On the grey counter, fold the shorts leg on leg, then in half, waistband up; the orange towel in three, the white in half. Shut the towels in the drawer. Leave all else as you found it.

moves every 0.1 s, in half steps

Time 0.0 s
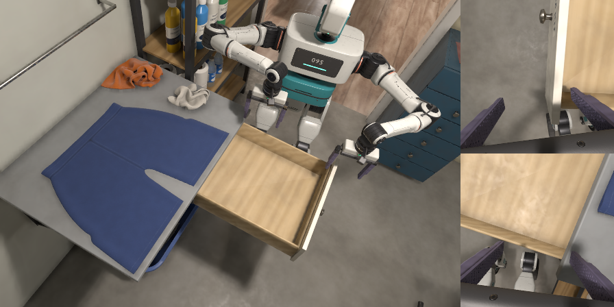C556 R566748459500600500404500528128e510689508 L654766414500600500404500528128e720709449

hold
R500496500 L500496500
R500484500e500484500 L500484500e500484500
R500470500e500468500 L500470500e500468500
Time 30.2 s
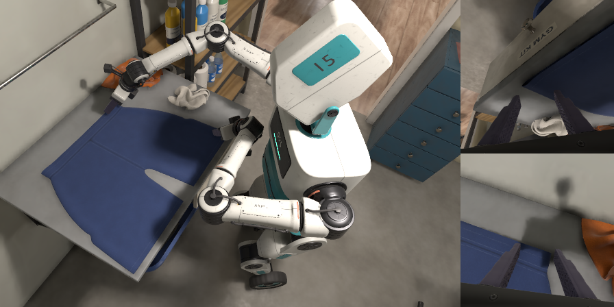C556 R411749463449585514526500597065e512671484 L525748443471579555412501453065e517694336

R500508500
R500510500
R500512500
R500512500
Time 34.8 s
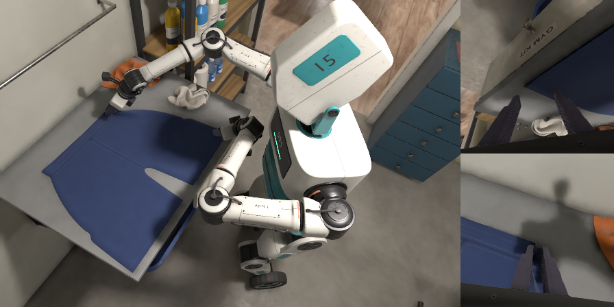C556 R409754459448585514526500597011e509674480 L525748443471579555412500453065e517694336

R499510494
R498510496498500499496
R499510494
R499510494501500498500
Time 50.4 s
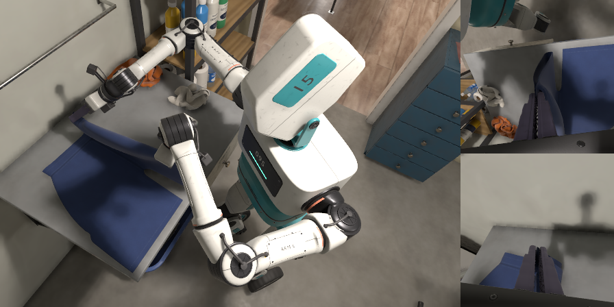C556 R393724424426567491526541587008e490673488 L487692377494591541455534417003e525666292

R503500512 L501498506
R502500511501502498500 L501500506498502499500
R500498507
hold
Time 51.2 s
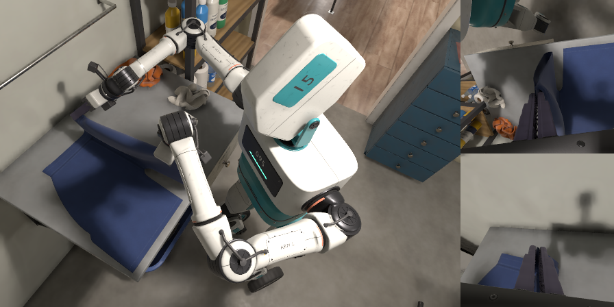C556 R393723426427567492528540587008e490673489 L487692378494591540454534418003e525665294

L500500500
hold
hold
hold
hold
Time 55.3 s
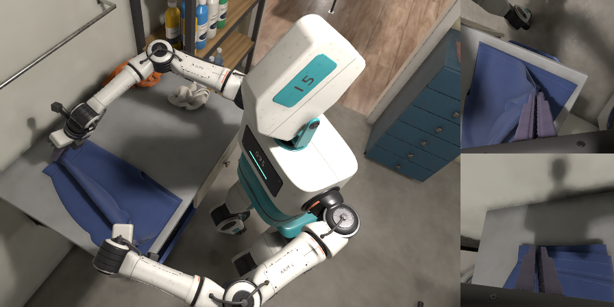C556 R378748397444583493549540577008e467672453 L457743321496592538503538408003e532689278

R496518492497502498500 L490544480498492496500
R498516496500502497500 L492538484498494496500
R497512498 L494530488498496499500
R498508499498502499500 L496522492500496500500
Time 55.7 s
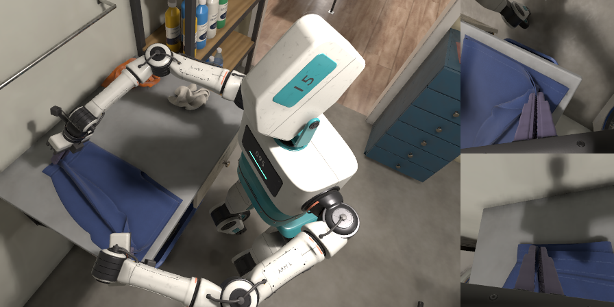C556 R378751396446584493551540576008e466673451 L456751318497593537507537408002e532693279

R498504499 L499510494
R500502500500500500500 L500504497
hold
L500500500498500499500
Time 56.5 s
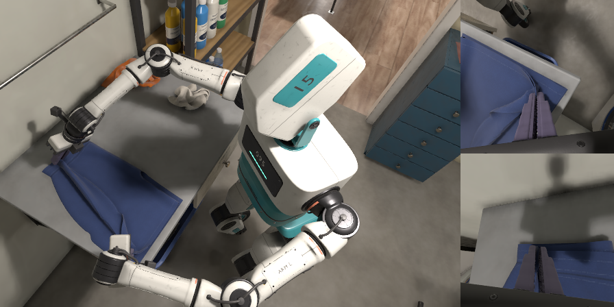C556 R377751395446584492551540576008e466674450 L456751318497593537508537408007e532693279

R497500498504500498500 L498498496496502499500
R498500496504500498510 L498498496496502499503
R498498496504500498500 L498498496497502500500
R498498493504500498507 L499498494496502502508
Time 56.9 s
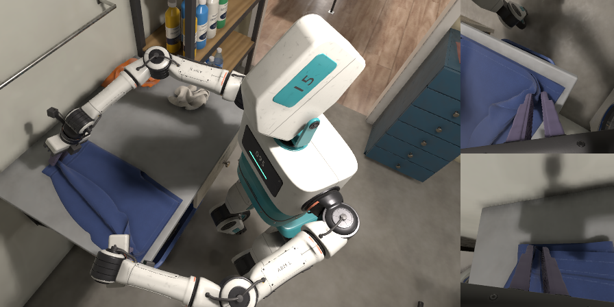C556 R377751395447585495552537577023e466674448 L455751317497594535507535406023e531692280

R498498493504500498500 L499498494494502501500
R498498493504500498507 L498498493496502499507
R498498493504498498500 L498498493496504499500
R496498495504500498508 L499498492494504501507
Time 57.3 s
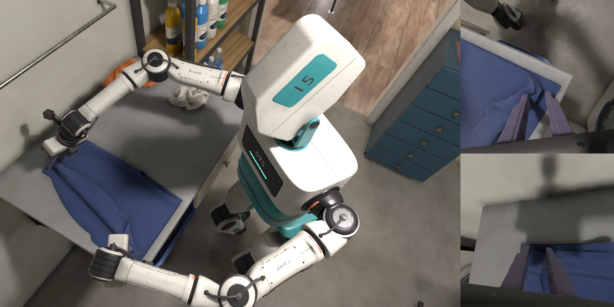C556 R376750393449586497552533579038e465674444 L455751315498595531505531405038e530691281

R498498493504500498500 L499496492494502501500
R497498490504500498507 L499496492493502500508
R497498490504500498500 L497498490493502500500
R497498490507498498507 L497498490494504501507
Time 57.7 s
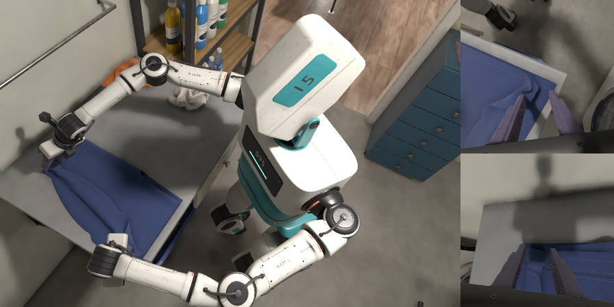C556 R376750391450587500553530580052e464674440 L454750313498596526503526404053e529689282

R497496490507500498500 L499498492494504501500
R497496488504500498507 L499496492493502500507
R497498490504500498500 L498496489493502500500
R496498489506500499500 L497496488494504501500
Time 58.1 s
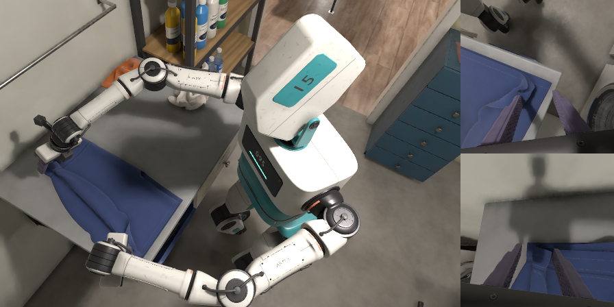C556 R375749389452588504553526581059e464674434 L454749311499598522500522402059e529688283

R495496486506500499500 L495498486496504499500
R495496484504500498503 L494498485496502499503
R493498482504500498500 L494498485494502501500
R491498481504500498500 L495496484494502501500
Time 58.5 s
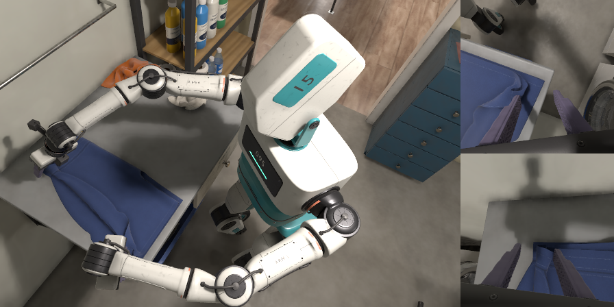C556 R374749385453588507553522582062e464675427 L453749308499598518498518402062e528687284

R493496480504498498500 L493496482496502499500
R494496481504498498500 L492496484496502499500
R495496486504500498500 L492496487494502501500
R497494490503500500503 L492494487494502501503
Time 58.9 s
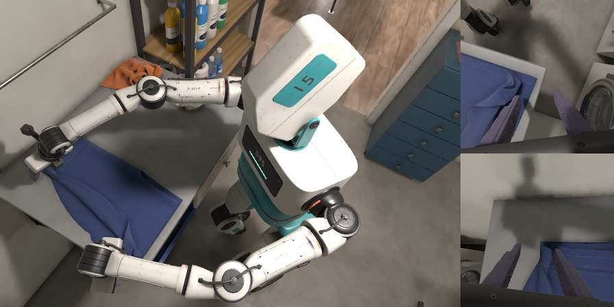C556 R373748382455589509553519583062e464677418 L451748304500599514497514401062e526685286

R500492493502500501500 L494492488
R500488497 L496488492
R502482497 L496484495
R505478496 L496480495
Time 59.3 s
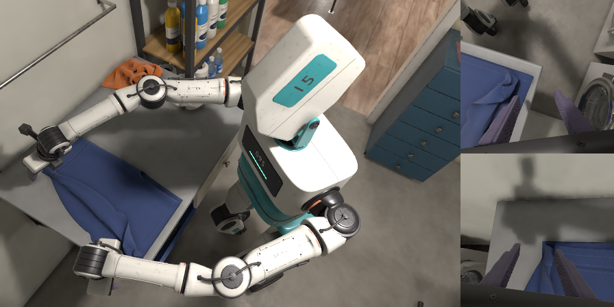C556 R373744381454588510553519583065e465676417 L450745302500599514497514401065e525683288

R504476498 L496476495
R507474498 L498472496
R508470496 L498470496
R510468500 L500466497
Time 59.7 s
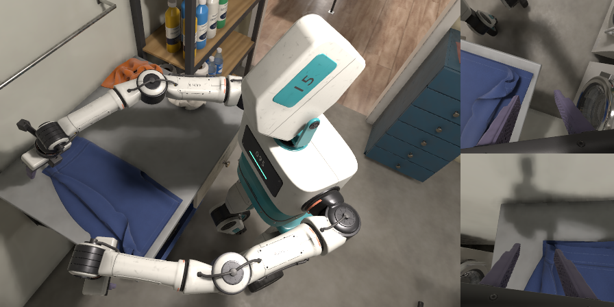C556 R375738380454588510553519583065e465672419 L450738301500599514497514401065e525680289

R514464501 L502464501
R519460504 L502460507
R528452516 L506454512
R538448523501500498500 L511448518
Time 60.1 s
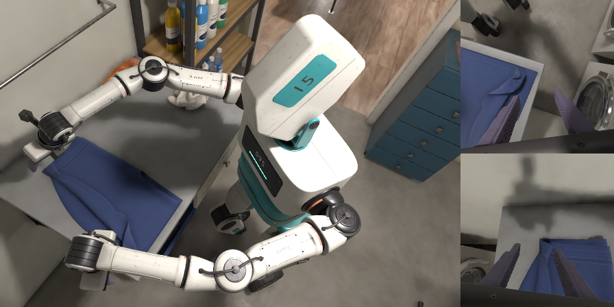C556 R380728382454588510553519583065e465666426 L451729303499599514497514401065e525675290

R546440532 L512440524
R553436536 L514438528
R554438538 L517438530
R551444535e523462557 L515442526
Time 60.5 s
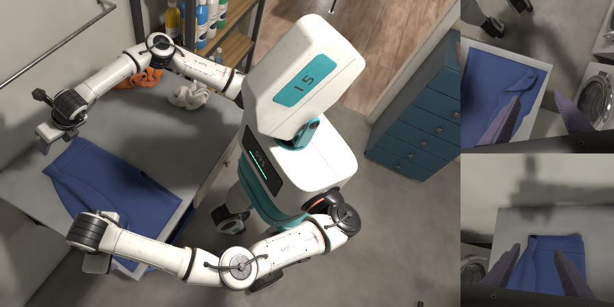C556 R391715390454588510553518583065e468656441 L454715309499599513496513401065e526669289

R542454531 L512454521
R531466523 L509468519
R514484511 L504482511
R503496502
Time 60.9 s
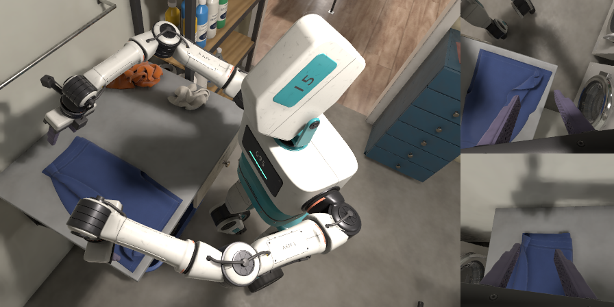C556 R396709394454588510553518583065e471652448 L455709312499599513497513401065e526665290

R500500500
hold
R503500500 L502502501500502500503
R511500498497502498500 L509500502499506502500
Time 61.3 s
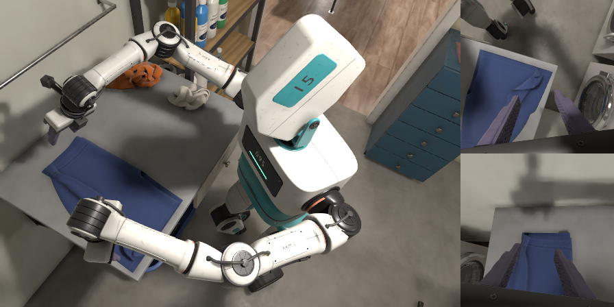C556 R397709394455589510553518583065e471652448 L456709313500599513495513401065e526665290

R521498495495504494497 L516498502499512502509
R534498491494504491500 L526496505499520502500
R547498487491506488500 L534496508497526500506
R551496488490508487500 L537496507497526500500e520490470
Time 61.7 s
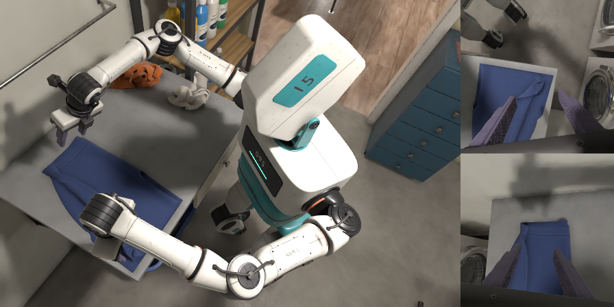C556 R405708392461592506558519579062e472651450 L462708314500599511479511403080e529666285

R551496488491506486500 L537496507497526500506e524480471
R551496488491506486500 L537496507497528500500e523478475
R550496487491508486500 L537494507497528500507e521482478
R550496487491508486500 L537494507497528500500e521488478
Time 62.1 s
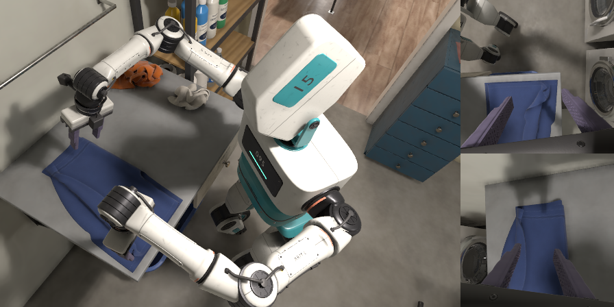C556 R417707389471596501564518575062e473651453 L470707316501600508459508409093e534661279

R550498490490506487497 L537496507499528502506
R550496490488506486500 L537496507497528500500e519490481
R550494487489508484496 L536494509497526500506e518480486
R550496487491508486500 L536494509497526500500e519484484
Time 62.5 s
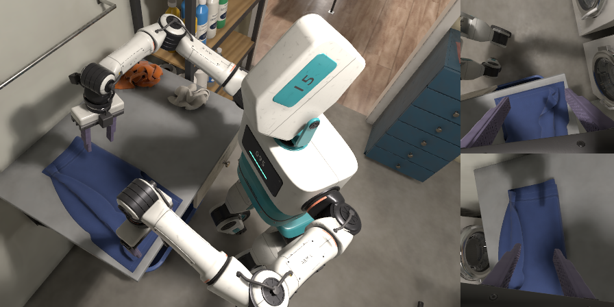C556 R428706387482598495570517569058e474651456 L478706318501600506441506420105e538658275

R550496487491506486500 L537496507497528500507
R551496488491506486500 L537496507497528500500
R551496488490506487500 L537496507496528502506
R550496487490506487500 L537494507496528502500e520486487
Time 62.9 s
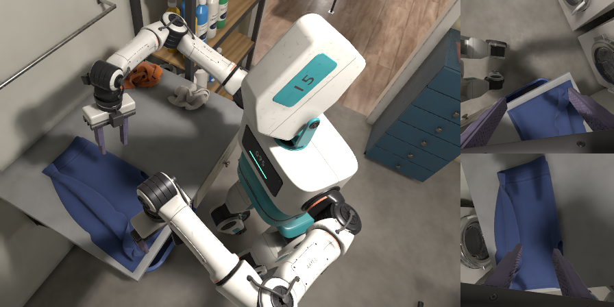C556 R439705384491599488575515565058e475651460 L487705319500600503424502435118e542657271

R550494487491506486497 L537494507497526500506e522476491
R550494487491508486500 L535496506497526500500e520484490
R548494486490508487500 L534498508497526500503
R538496489491504488500 L528496506499522502500
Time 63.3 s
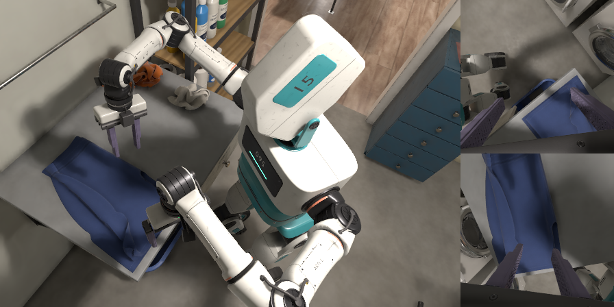C556 R450704381500598481579512560055e477652463 L494704321499600500413500451127e546654269

R528498493494502491500 L519496504500516500500
R515500496 L510498503
hold
hold
hold
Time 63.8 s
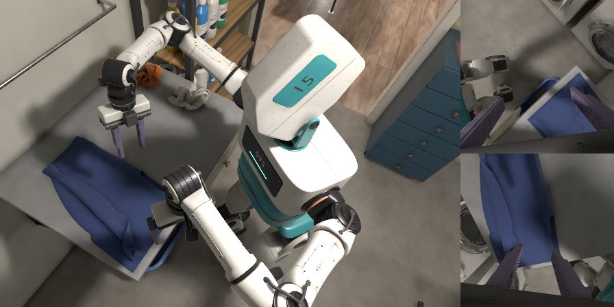C556 R453704381502598479580510559055e477653464 L496704321500600500410500456127e547654268

B500500503
B498500512
B497500524
B495500536
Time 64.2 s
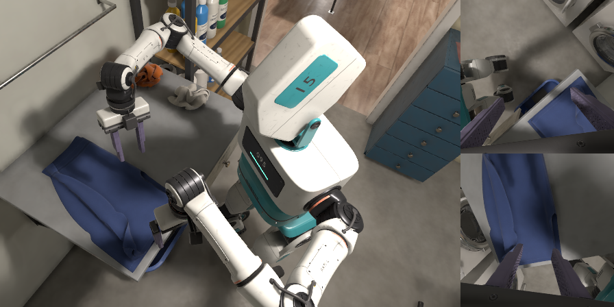C556 R453704377503598480578510562055e474653460 L499704319500600500412500452127e552654267

R500500497 L501500498 B494500547
B492500557
L501500498 B491499564
R501498498 B491499570
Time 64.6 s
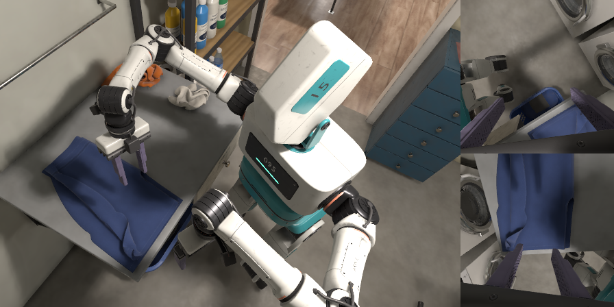C556 R459704357507598481566510574055e466653443 L514704308500600500422500438127e575654266

B491499573
B490499574
B490500572
L502500501 B491500569
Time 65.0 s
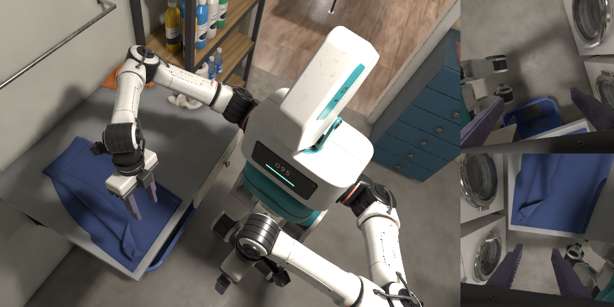C556 R472704332511598483548510587055e458653417 L536704297499600500438500422127e605654270

B492499564
B492499556
Re501494506 B494500546
R500500503 B495500536
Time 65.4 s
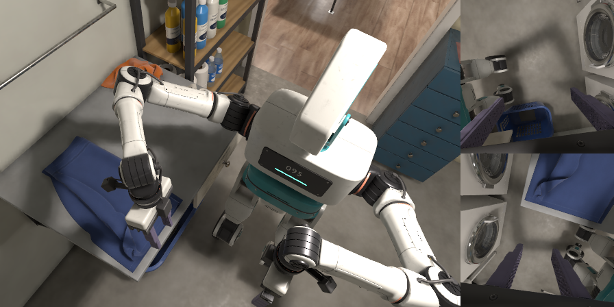C556 R485704316514598485532510594055e457652398 L555704293499600500452500412127e627654278

L498500499 B497500524
R497502500 L497500500 B499500511
R496500502 L496500502 B505500502
B515500499
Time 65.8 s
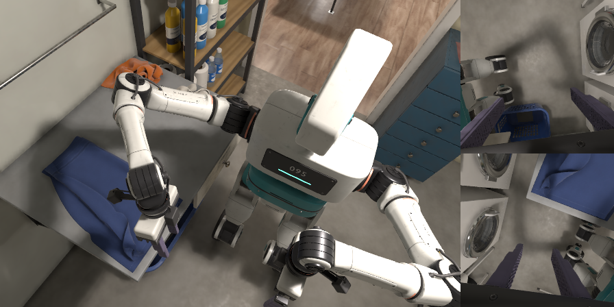C556 R488704312514598485527510596055e457652392 L559704292499600500456500410127e632654280

B528500499
B541500500
B551500500
B557500500
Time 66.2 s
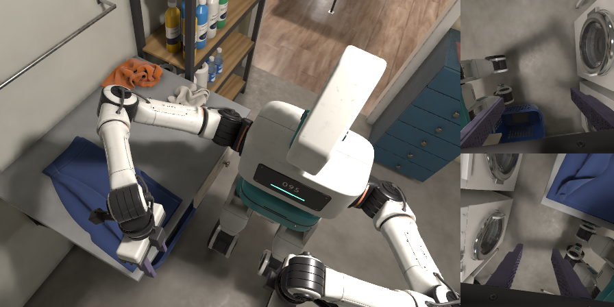C556 R481704297514598485528511596055e449652378 L552704277499600500456500410127e624654265

B560500500
B559500500
B555500499
B548500499
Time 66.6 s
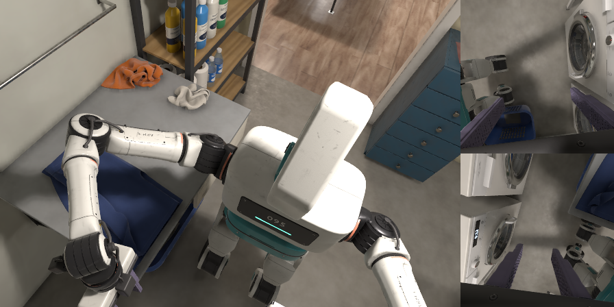C556 R469704273514598485528510596055e438652354 L540704253500600500456500410127e613654241

B538500500
B526500500
B513500500
B503500497
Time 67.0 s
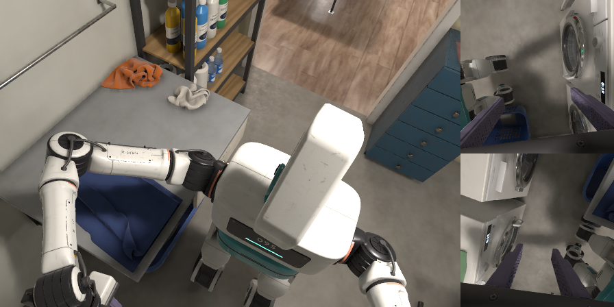C556 R463704262515598486528510596055e433652343 L534704241500600501456500410127e607654230

B501500490
B503500480
R498502499500502500500 B506500470
R497502500 B508500460
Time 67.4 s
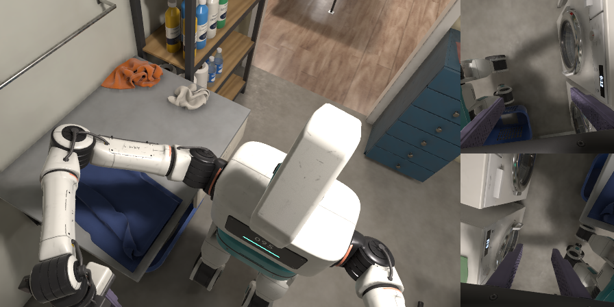C556 R459704267513598485534510594055e432652349 L528704242499600500451500413127e600654227

L499500502 B510500452
B511499444
L497500500 B512499438
R499500502 B513499432
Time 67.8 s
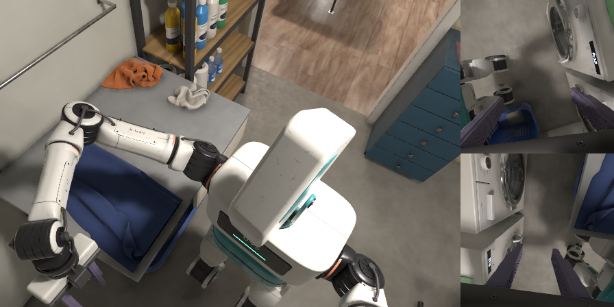C556 R445704282510598482549510586055e433652368 L509704246500600500437500422127e578654218

B514499428
L500500500500502500500 B515499425
B515499423
B515499422
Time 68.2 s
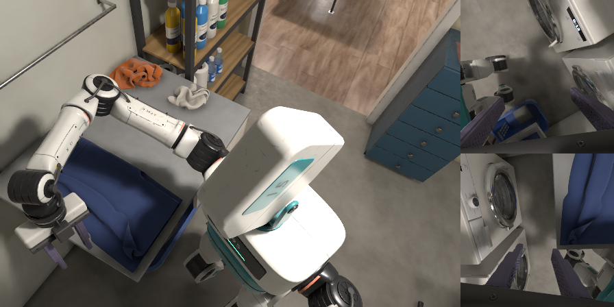C556 R431704305506598480568510573055e440652392 L485704255500600501420500440127e545654213

B515499422
B514499424
B513499428
B513499433
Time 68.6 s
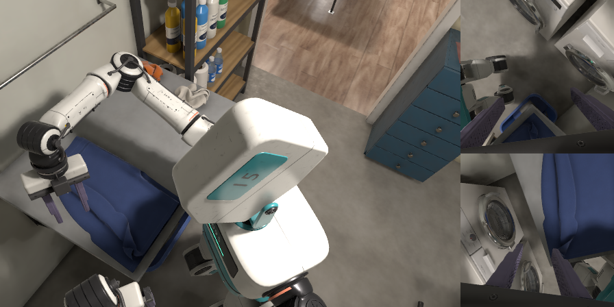C556 R423704332501598479583510555055e452652414 L464704271500600500408500460127e512654215

B512500438
B510500445
B509499453
B508499462
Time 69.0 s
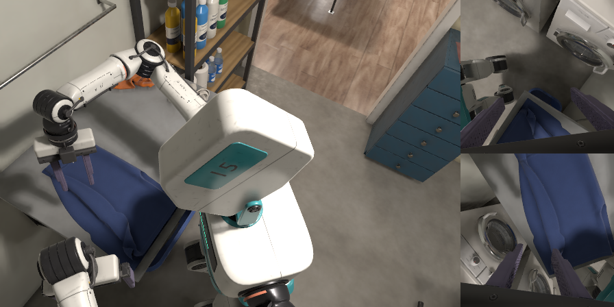C556 R422704352498598479591510540055e463652428 L451704285500600500403500476127e489654222

R498500499 B506500470
L500500497 B504500480
B502500490
R501500498 L501500498500498500500
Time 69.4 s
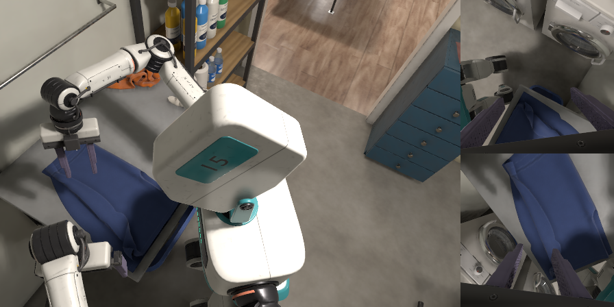C556 R422704360496598480594510533055e468652433 L447704291500600500401500483127e480654225

L501500498 B500500499
B500500497
B501500495
B501500494
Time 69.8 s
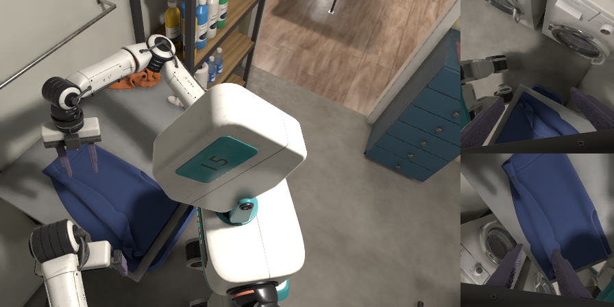C556 R422704361496598480594510533055e469652433 L446704291500600500401500483127e480654226

B501500493
B502500491
B502500490
B502500489
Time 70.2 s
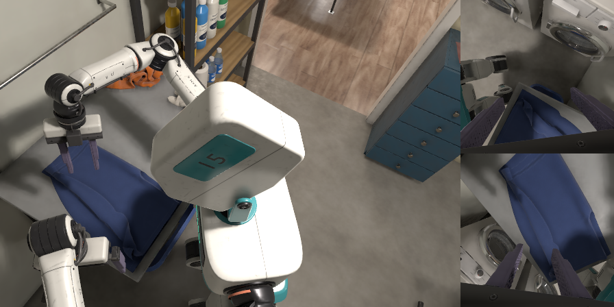C556 R422704364496598480595510530055e471652435 L445704294500600500401500486127e476654227

B502500488
B503500486
B503500485
B503500485
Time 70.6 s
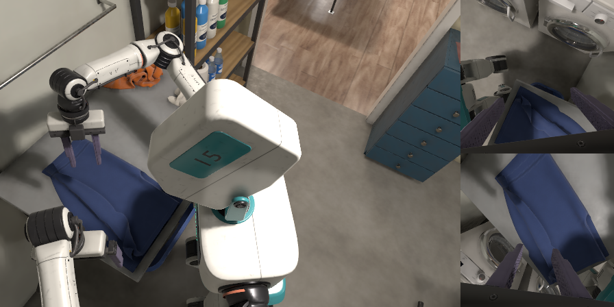C556 R423704369495598480596510526055e475652438 L442704298500600500401500490127e471654230

B503500485
B503500484
B503500483
B503500483
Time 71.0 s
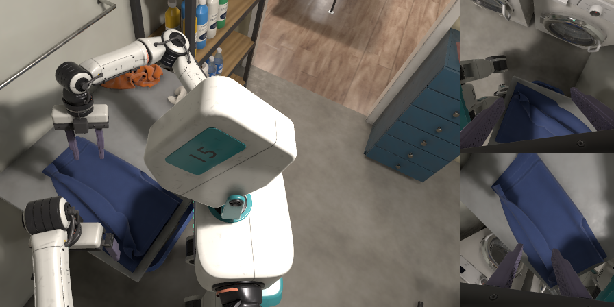C556 R424704374494598480597510521055e479652441 L440704302500600500400500495127e465654234

B503500483
B503500483
B504500483
B504500483
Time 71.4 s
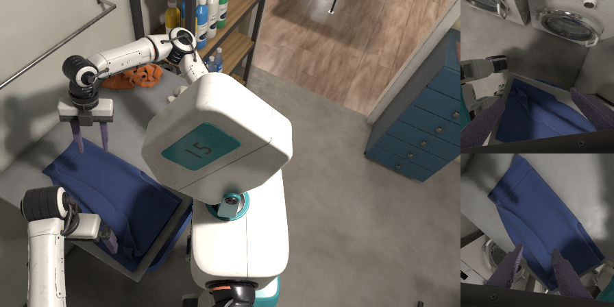C556 R425704380493598481598510516055e484652444 L437704308500600500400500500127e459654238

B503500483
B503500484
B503500485
B503500485
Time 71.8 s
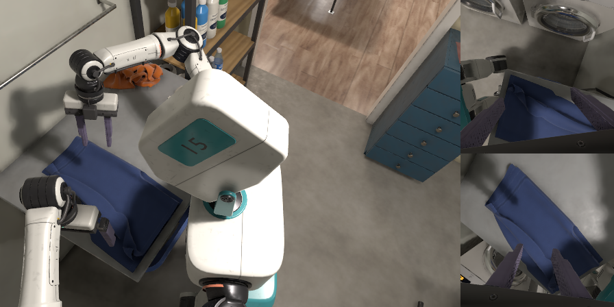C556 R427704386492598481599510511055e488652446 L435704313500600500400500505127e453654242

B502500486
R500500500 B502500487
B502500488
B502500489
